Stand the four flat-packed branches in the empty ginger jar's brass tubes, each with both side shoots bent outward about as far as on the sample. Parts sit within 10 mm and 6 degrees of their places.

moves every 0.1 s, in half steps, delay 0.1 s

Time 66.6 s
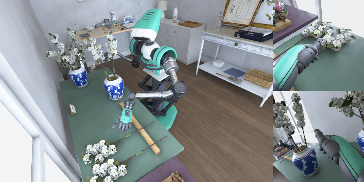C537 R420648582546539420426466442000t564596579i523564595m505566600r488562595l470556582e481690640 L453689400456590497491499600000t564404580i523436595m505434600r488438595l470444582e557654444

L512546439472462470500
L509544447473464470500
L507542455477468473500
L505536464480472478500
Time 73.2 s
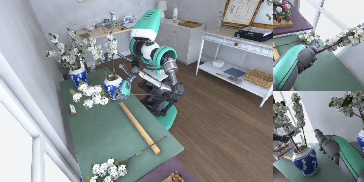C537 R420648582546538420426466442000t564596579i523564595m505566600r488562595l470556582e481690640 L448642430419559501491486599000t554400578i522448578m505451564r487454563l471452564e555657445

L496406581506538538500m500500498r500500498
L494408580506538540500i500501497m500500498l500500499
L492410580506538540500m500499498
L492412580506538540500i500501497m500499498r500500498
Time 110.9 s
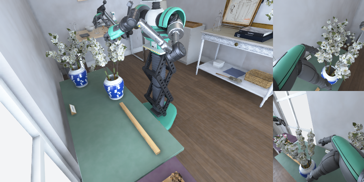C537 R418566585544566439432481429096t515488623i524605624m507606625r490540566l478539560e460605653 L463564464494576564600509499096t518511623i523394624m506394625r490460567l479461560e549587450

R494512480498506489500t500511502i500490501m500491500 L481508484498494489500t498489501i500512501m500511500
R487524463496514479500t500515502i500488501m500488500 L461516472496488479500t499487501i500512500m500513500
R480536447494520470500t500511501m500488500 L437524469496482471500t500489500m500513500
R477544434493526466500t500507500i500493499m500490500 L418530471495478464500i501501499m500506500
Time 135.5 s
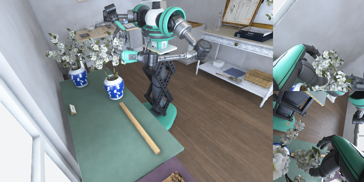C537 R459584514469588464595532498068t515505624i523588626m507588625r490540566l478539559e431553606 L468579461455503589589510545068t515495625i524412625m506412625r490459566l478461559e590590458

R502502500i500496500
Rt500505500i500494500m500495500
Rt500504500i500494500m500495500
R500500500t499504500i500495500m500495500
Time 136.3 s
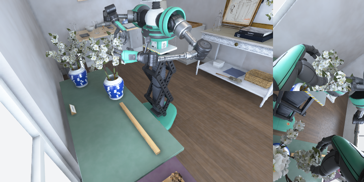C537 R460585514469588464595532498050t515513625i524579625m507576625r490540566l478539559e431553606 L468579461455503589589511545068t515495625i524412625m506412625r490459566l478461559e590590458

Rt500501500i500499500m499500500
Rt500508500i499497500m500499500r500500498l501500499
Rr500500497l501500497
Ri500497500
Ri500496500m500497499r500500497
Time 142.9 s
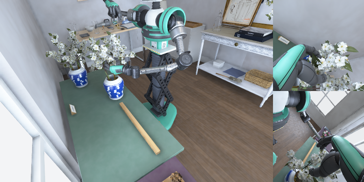C537 R454551547507598481559480422068t515505625i524588625m506588625r490540566l479539559e438550644 L443604476462478590591476533050t515486624i524423625m506420625r490459560l479460554e566610464

R412538492492540470500 L476546468529506488500
R411550488492538470500 L477540473527506489500
R417560487493536472500 L482536478524506491500e460516516
R428564485495532476500 L485530483520504492500
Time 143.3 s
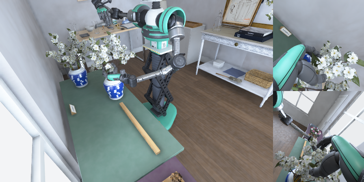C537 R437559545522593471530465411068t515505625i524588625m506588625r490540566l479539559e441556651 L438612469464462585590463522049t515486624i524423625m506420625r490459560l479460554e557613467

R442564486496526481500e504516511 L492518490
R457554489497520485500
R477532493 L500500500500500500500t500494500i500506500m500501500r499500499
hold
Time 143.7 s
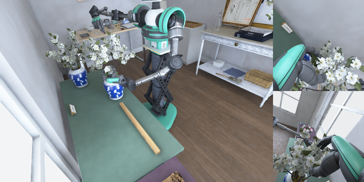C537 R426571542529589465509461409068t515505625i524588625m506588625r490540566l479539559e442560653 L437616468464458583589459518049t515486624i524423625m506420625r490459560l479460554e552615469

hold
hold
hold
hold
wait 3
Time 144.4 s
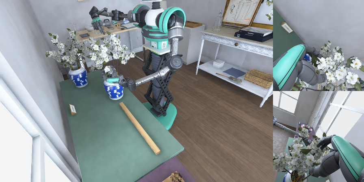C537 R426571542529589465509461409068t515505625i524588625m506588625r490540566l479539559e442560653 L437616468464458583589459518049t515486625i524424626m506421625r490459559l479460554e552615469

R503504495510504502500 Lt500497500i500503500
R507510487520506504500 Lt501500500i500501500
R510516480527504508500 Lt500501500i500499500m500499500
R511520478529504508500 L503500496t500502500i500498500m500498500
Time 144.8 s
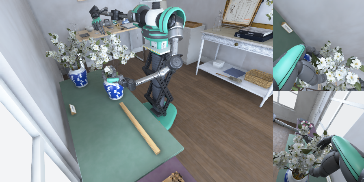C537 R427573541526592472508469405068t515505625i524588625m506588625r490540566l479539559e441559652 L437616468464458583589459518050t515487625i525423626m506421625r490459559l479460554e552615469

R510530482523504507500 L511510478t500502500i500497500m500497500
R511540486513504505500 L519518459t500503500i500497500m500496500
R510546492506504501500 L522518443493502503500t500508500i500489499m500491500r500500502l500500502
R511544496500506498500 L521508439486504507500m500494501r500502503l500502503
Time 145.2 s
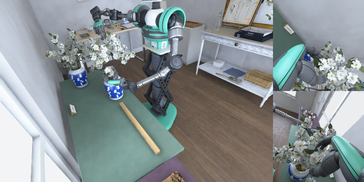C537 R429580538522596485506483402068t515505625i524588625m506588625r490540566l479539559e438558646 L439618462464458583589459518056t515489625i525420626m506417625r490459559l479460554e552614469

R507530504498516498500 L512484453475508513500t500504500i499493500r501502503l501502503
R504514511497526495500 L501462474468510518500i499498500m500499500r500501503l501501503
R502502519497532493500 L494452491466510517500r500500502
R504502521497534493500 L493458496470510516500r500500502
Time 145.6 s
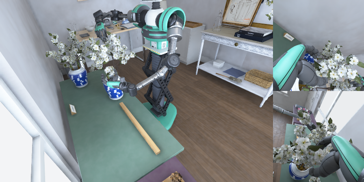C537 R430585538522596481493482402068t515505625i524588625m506588625r490540566l479539559e440560650 L442614454472471591594471519068t515495625i524411626m506412625r490460563l479462557e546610465

R504502519497532493500 L490466500474508515500r500500502l500500501
R503502513499526496500 L492472500477506514500l500500501
R501500506498516498500 L494482499486504507500
R500500502 Lr500499501
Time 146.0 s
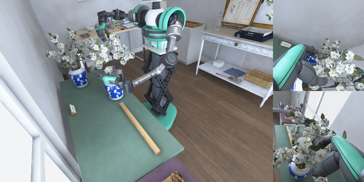C537 R430586542521595475472481406069t515505625i524588625m506589625r490540566l479539559e445559657 L440608454479485597597484518068t515495625i524411625m506411625r490460565l479461559e541605463

L500500500
hold
Rt500501500i500497500m500497501
R498498491t500503500i500495500m500495501
R495496485i500495500m500495500
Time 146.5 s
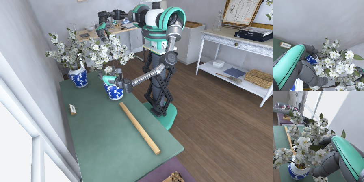C537 R430586542521594474471481406068t515505625i524588625m506588625r490540566l479539559e445559658 L440608454480486597597484518068t515495625i524411625m506411625r490460566l479461559e540604462

R497496487t500503500i500495500m500501500
Rt500503500i500495500
Rt500503500i500495500
Rt500503500i500495500
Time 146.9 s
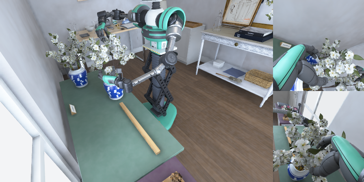C537 R430585539521594475471481406061t515508625i524581625m506586626r490540566l479539559e444559656 L440608454480486597597484518068t515495625i524411625m506411625r490460566l479461559e540604462

Rt500504500i500495500
R500500500i500495500
Rt500504500i500495500
Rt500502500i500499500m500499500
Rt500505499i499498499m500497499r500500497l500501498
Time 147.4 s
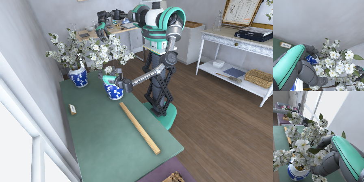C537 R430585540521594474471481406055t515511625i524575626m506587626r490540566l479539559e444559656 L440608454480486597597484518068t515495625i524411625m506411625r490460566l479461559e540604462

Rl501500497
Rt500506499i499496499m500497499
Ri500495500m500498500r500500497l500500498
R498500500t501505500m500498500l500501498 L500498500498500502500
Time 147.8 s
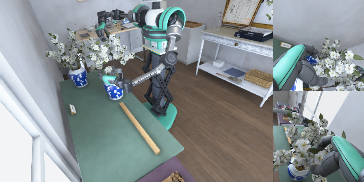C537 R430585540521594474471481406053t515513624i523576625m506584625r491540564l479539557e444559656 L440608454480486597597484518068t515495625i524411625m506411625r490460566l479461559e540604462

R485504505501498496500r500500497 L494488501489504506500
R469512510499498494500t501505500i499494499m500499500r499501498l500501498e498500500 L489476504479506512500
R454518513498498491500e500502500 L482468507472510515500
R450522514496498491500 L478466510468510518500
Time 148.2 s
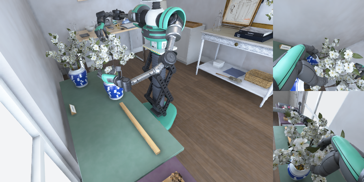C537 R427586540523594475471482406051t516513624i524576626m506583625r490540561l479540555e444560656 L439606454482492598598489517068t515495625i524411625m506411625r490460566l479461559e538602462

R446530515496498489500i500495500r500501499 L472462515463512521500
R446534515496498489500 L470460518461514523500
R447538511496496489500 L467460520459514522500
R449540510496496491500t499506500i499494499m500499500 L463462523458514524500
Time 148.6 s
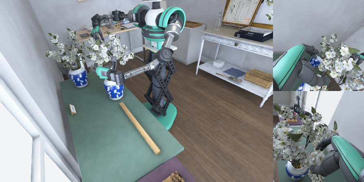C537 R417591543530591472471481406050t516514624i524575626m506582625r490541560l478540554e443562655 L435600457490515598599506509068t515495625i524411625m506411625r490460566l479461559e530596461

R456542507498498491500 L462464527458514524500
R462540506498498491500 L459466530460514524500
R466536505498498491500 L460466535458514524500
R473532505497500493500 L460468537459516522500
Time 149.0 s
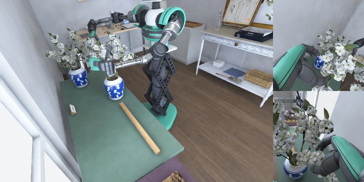C537 R407599545537588471472481406049t515514625i524574625m506582625r490542559l478540554e441565651 L427593462495541591597523494068t515495625i524411625m506411625r490460566l479461559e521587462

R483520503 L461468539459516522500
L463468541461514523500
L467470540463514521500e480466508
R502498500500500500500 L474474539466512517500
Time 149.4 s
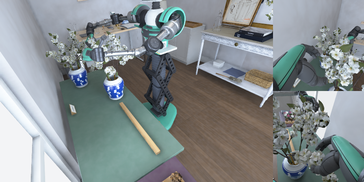C537 R404604545540586470472481406049t515514625i524574625m506581625r490542559l478540554e440567649 L419588469496565576591534475068t515495625i524411625m506411625r490460566l479461559e513579465

L478478536470510516500
L483480533475510513500
L492488521486506507500
Rt501506499i500494499m500499500 L498496508495502503500
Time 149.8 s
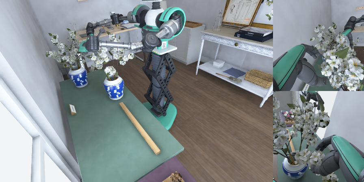C537 R404604545540586470472481406048t515515625i524574625m506581625r490542559l478540554e440567649 L414584475494580560584536460068t515495625i524411625m506411625r490460566l479461559e510574466

L500500500
hold
Rt501504500i499496500m500499500 L500502502
Rt500501500i500499500 L500516512
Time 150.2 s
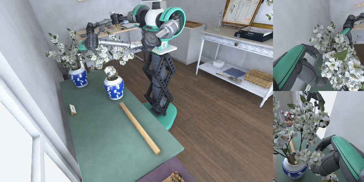C537 R404604545540586470472481406047t515515624i524574625m506581625r490542559l478540554e440567649 L413583476493581558583537459068t515495625i524411625m506411625r490460566l479461559e510574466

Rt500499500i500501500m500501500 L499532524
Rt500499500i500502500m500502500 L498542530500502500500
R498496502t500498500i500503500m500503500 L498542528
R488476508t500497500i500503500m500503500 L499536522504500503500
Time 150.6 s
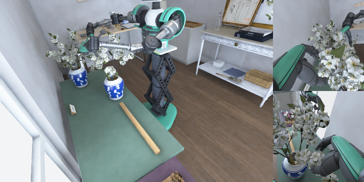C537 R404604545540586470472481406050t515514624i524575625m506582625r490542559l478540554e440567649 L413589480494581558583537458068t515495625i524411625m506411625r490460566l479461559e511579466

R478454516t500494500i500507500m500506500r500500501l500500501e496482497 L504530511507498504500
R476442519t500492500i500512500m500508500r500500502l500499502e496476497 L514518491513494507500
R478446520m500505500l500499504 L522510472518490510500
R487464512i499506500m500501501r500500502l501499504 L530506465520488514500
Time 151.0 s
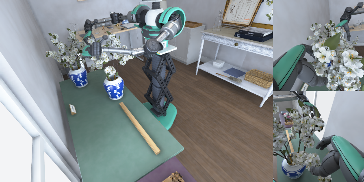C537 R400596548540586470472480406061t515509624i524582626m506588625r490541560l478540555e439565649 L413595483491578562583540461068t515495625i524411625m506411625r490460566l479461559e514585466

Rt500499500r500500502 L531506470516490513500
R500498500r500500502 L520504482511494508500
Rm500499500r500500502l500500501 L507500493
Rr500500502l500500501
